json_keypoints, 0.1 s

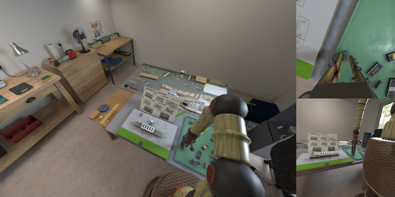R 423 -86 61, 0 0 -100, 16 -99 0, 27. Base. Camera 56 200 1052, 67 8 -73, 12 -99 0
{"arm": {"points": [423.4, -85.9, 180.7, 419.6, -62.9, 60.7, 426.8, -108.9, 60.7]}, "base": [0.0, 0.0, 0.000]}

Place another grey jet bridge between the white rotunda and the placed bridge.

{"arm": {"points": [422.9, -84.6, 167.8, 419.1, -61.6, 47.8, 426.3, -107.6, 47.9]}, "base": [0.2, 0.2, 0.000]}
